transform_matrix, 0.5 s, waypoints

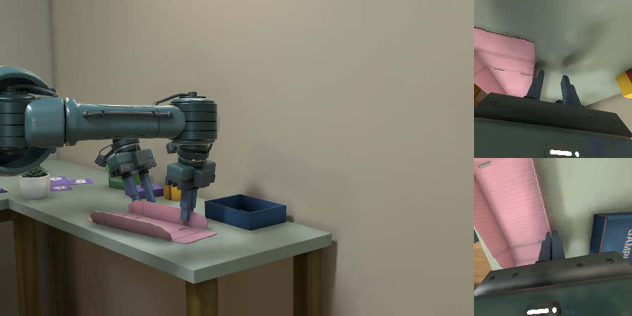R 527 -104 28, -3 15 -99, 100 9 -1, 1. L 545 74 28, 3 -42 -91, 100 8 -1, 34. Base. Camera -577 -1406 458, 68 71 -18, 72 -70 -1
right matrix: -0.091 0.996 -0.026 0.527 0.984 0.094 0.155 -0.104 0.156 -0.012 -0.988 0.028; gripper: 0.001
left matrix: -0.077 0.997 0.028 0.545 0.903 0.082 -0.421 0.074 -0.422 -0.007 -0.906 0.028; gripper: 0.034
base: 0.000 0.000 0.000

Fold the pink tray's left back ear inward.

right matrix: -0.093 0.995 -0.024 0.528 0.984 0.095 0.149 -0.104 0.151 -0.010 -0.989 0.026; gripper: 0.000
left matrix: -0.074 0.997 0.031 0.517 0.903 0.080 -0.422 0.054 -0.423 -0.003 -0.906 0.029; gripper: 0.053
